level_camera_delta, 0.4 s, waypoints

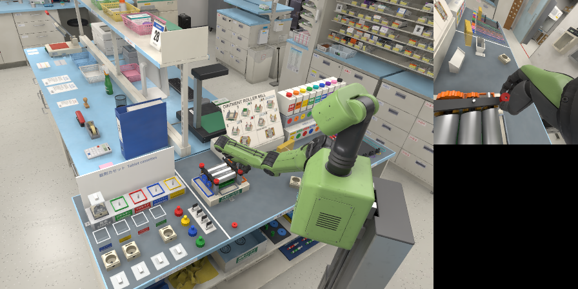R 180 1071 1260, 0 100 9, 100 0 2, 17, tips 14 31 124, 24 61 125, 4 65 125, -10 43 56. Base. Camera 1209, 3 58 81, 100 -5 0

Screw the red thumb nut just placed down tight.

R501499499500501500508t500495501i500505500m500505500r500500500 B500500500
